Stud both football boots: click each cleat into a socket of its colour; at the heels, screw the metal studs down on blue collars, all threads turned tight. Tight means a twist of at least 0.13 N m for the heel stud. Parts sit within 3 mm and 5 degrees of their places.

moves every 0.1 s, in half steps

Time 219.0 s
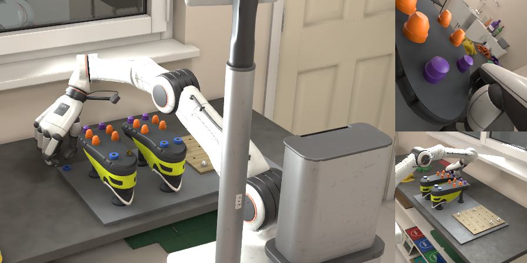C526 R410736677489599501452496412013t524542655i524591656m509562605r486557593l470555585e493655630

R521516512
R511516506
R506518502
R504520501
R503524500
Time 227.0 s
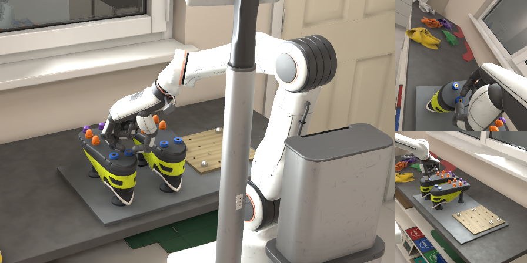C526 R463704638498599510401496515006t524547655i525587656m509562596r486559585l470557577e557607553

R502486501t500495500i499505500m500500503r500499502l500499502
R500476503m500500506r500498504l500498503
R490470510498504499500t501497500m499500507r500498504l500499505
R478468518498508499500m499500505r500500503l500501504
R459466534496512499500m500500503r500500503l501500503
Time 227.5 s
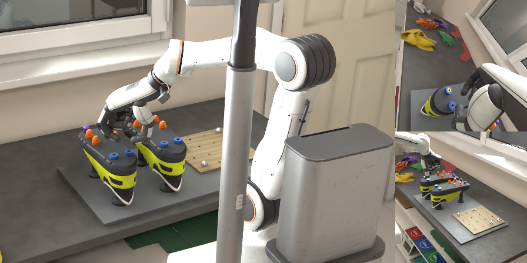C526 R460698641499600509402497519013t524542655i524591657m509561603r486557590l469556583e556607555

R443460547494514501500m500500502r500500503l501500502
R431458556494518501500r500500503
R426456559496520502500l500500501
R422456561496520502500
R422458561496520502500
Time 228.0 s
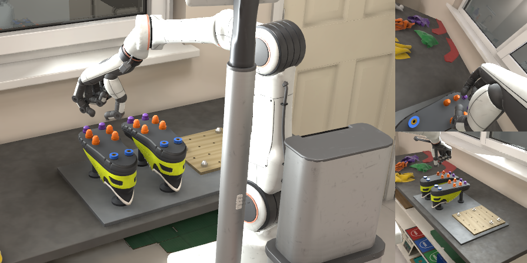C526 R440686656501600503407499536013t525542655i524592657m509561605r486557594l470555585e544605570

R426460559496520502500
R434464555496518502500
R447470542498514503500
R462478529500510503500
R483488515
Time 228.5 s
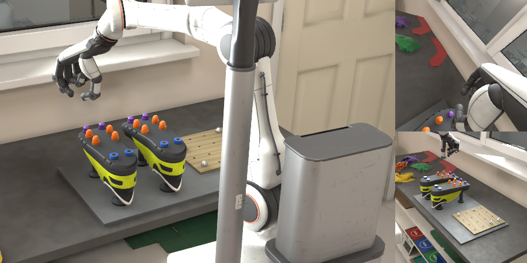C526 R425679668501600499412501548013t525542655i524592657m509561605r486557594l470555585e530608583

R496494505
hold
hold
hold
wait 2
R504496498
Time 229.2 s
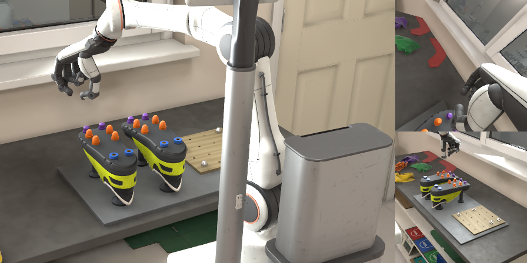C526 R425679668500600500412500548013t525542655i524592657m509561605r486557594l470555585e530608584

hold
hold
hold
B497497500
R503498500 B491489500
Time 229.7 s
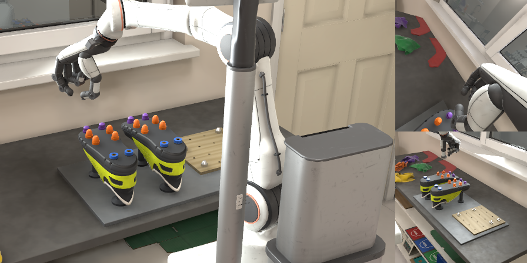C526 R425679668500600500412500548013t525542655i524592657m509561605r486557594l470555585e531608583

B481477500
B472466500
B466459500
B463456500
B464456499
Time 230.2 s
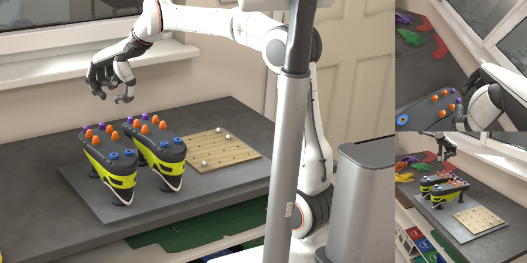C526 R452679662500600500412500548013t525542655i524592657m509561605r486557594l470555585e554608578

B467460499
B473467500
B481477500
B491489500
hold
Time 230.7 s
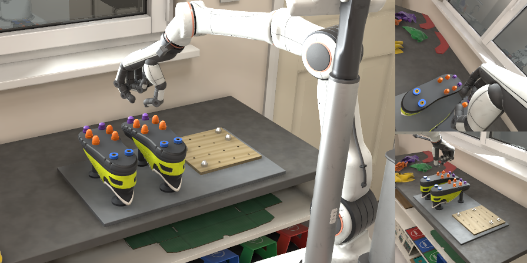C526 R469678658499600500412499548013t525542655i524592657m509561605r486557594l470555585e573608573

hold
hold
hold
R523506510
R543518523
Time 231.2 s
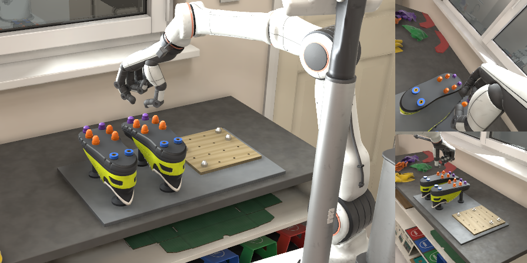C526 R469679659500600500412500548013t525542655i524592657m509561605r486557594l470555585e573608574

R564530535
R574540542500500503500
R581552546
R580558544
R577564545
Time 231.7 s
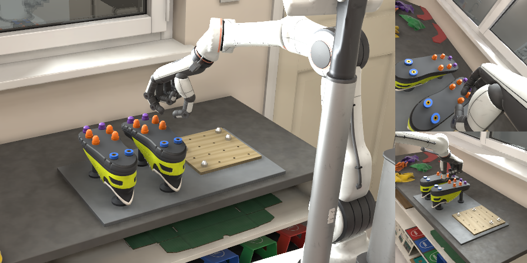C526 R490693671498600500412498548013t525542655i524592657m509561605r486557594l470555585e577607574

R572568541502500501500
R568574540
R565578538
R558582533
R553586529
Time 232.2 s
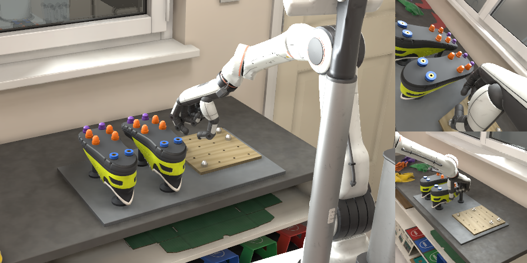C526 R507715682497600500412497548013t525542655i524592657m509561605r486557594l470555585e577609582

R546586526502502501500
R540584521
R530570513
R520554510
R511538506
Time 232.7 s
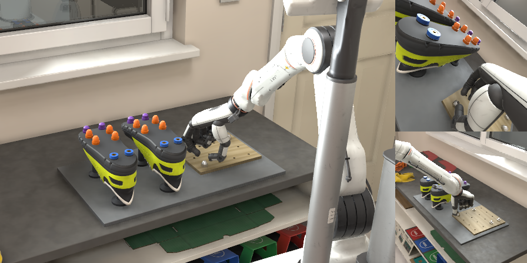C526 R515734687497600501412497548013t525542655i524592657m509561605r486557594l470555585e576613593

R506528499
R502514497
R501504498
hold
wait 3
R498498499
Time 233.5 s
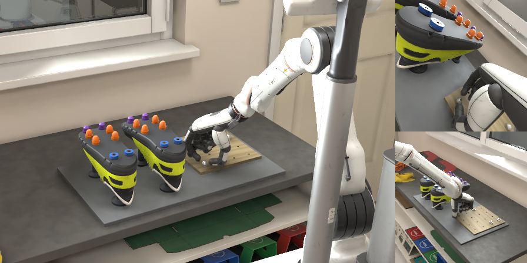C526 R515737687497600501413497548013t525542655i524592657m509561605r486557594l470555585e576614595

hold
R498498499
hold
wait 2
R502508497t500505500i501494500
R504516495502500501500t500507500i501493500
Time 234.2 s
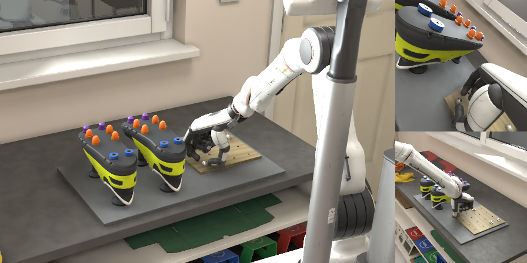C526 R515737687497600501412497548013t525542655i524591657m509561605r486557594l470555585e575614595

R504512498t500502499i500498499m500500499r499500499l501500499
R503502500t500499500i500498500m500501501r499500500l501500500
Rt500501500i501495500
Ri501495500r500500501
Rt500504500i500496500
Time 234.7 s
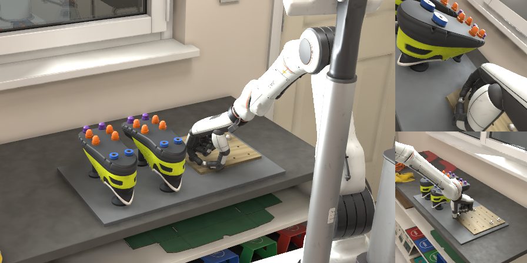C526 R515740686496600502413496548005t525547655i526584657m509562605r486557594l470555585e575614596

Rt500501499i500499499
Rt500502498i500497498m500500496r500501497l500501497
Rr500500496l501500496
Rt500503499m500500495r500500496l501500496
R501496498m500500495r500500496l501501496
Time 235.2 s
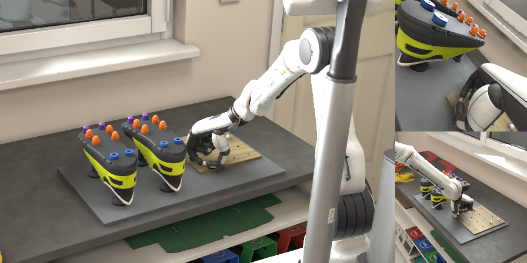C526 R515740686496600502413496548004t524547654i526583656m509562601r486557590l470556581e575614596

R501488498r500500496l500501496
R500480497m500500496r500501496
R498474496m500500496l500501498
R495470494
R489454489r500502498l500501499
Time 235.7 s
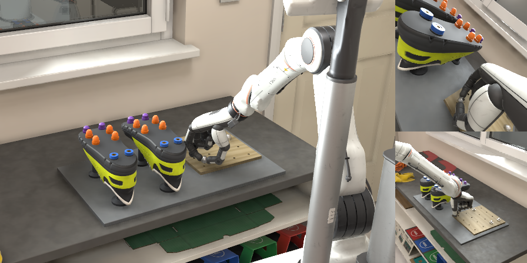C526 R515735686496600502413496548004t524548654i526583656m509562594r486557585l469558577e576613593

R481434482
R472414473
R466404469
R460402461
R453406456
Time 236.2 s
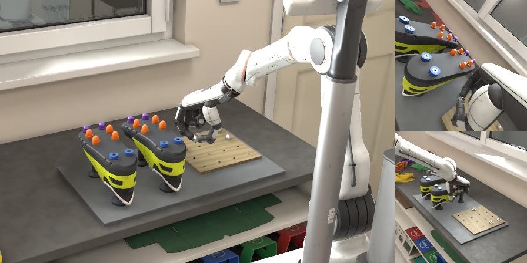C526 R506713679496600502413496548004t524548654i526583656m509562594r486559584l469558576e579608579

R444418449
R433430443
R426450435
R422466431
R417484428
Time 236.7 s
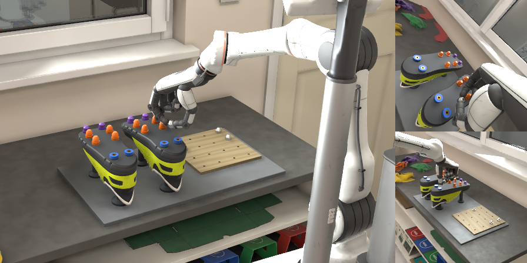C526 R488697663497600502413496549004t524548654i526583656m509562594r486559584l469558576e580606569

R415496426
R417504425
R418506426
R421506429
R426506435
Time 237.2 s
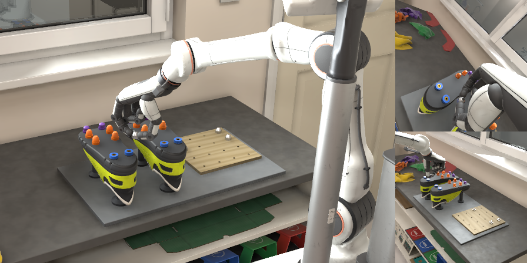C526 R465697643498600502413497549004t524548654i526583656m509562594r486559584l469558576e576606568

R444502449
R460500464
R482498481
R495498494
hold
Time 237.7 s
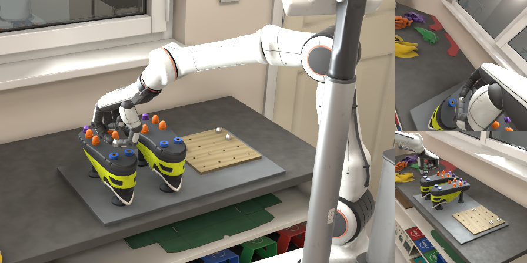C526 R455698635497600502413496548004t524548654i526583656m509562594r486559584l469558576e573607568

hold
hold
hold
R504498501
hold
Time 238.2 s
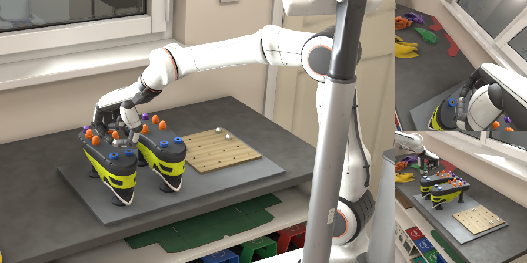C526 R455698635497600502413496548004t524548654i526583656m509562594r486559584l469558576e573607568

R504498501
hold
hold
hold
R497508490t501505498i501495498l501500499
R494516482498498499500t501506498m500501498r499501498l500500498
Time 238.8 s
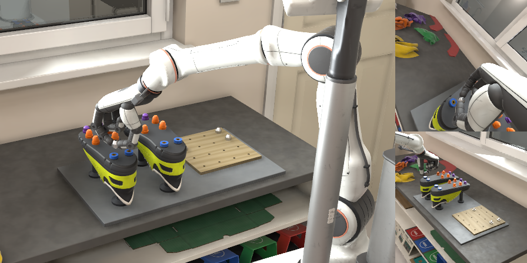C526 R454699634497600502412496548004t524548654i526583656m509562594r486559583l470558576e573607568

R495516486m500501497r499501497l500501497
R499512494i501495498m500501497
R502510497499500502500m500501497r500501498
R501510498499504502500
R503506500500516500500
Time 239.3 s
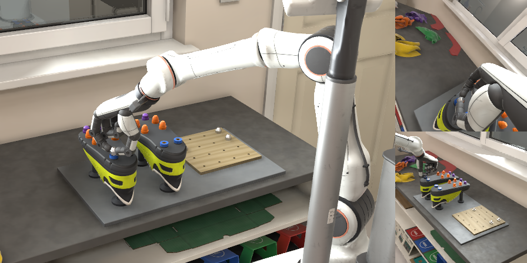C526 R454703633497600501414497550004t525549654i526583656m509564589r486560580l469559573e571607569

R504502498500530500500
R504500498500538500500
R504500498500538500500
R504500498501538498500
R504500498501540498500
